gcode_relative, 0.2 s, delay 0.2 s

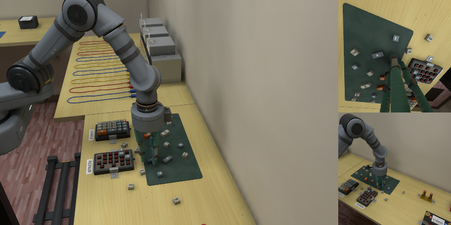R 549 -79 24, 0 1 -100, -47 -88 0, 31. Base. Camera 486 -831 687, 14 83 -54, 98 -17 -1

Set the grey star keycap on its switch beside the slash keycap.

G91 G1 X-0.3 Y-0.2 Z-1.0
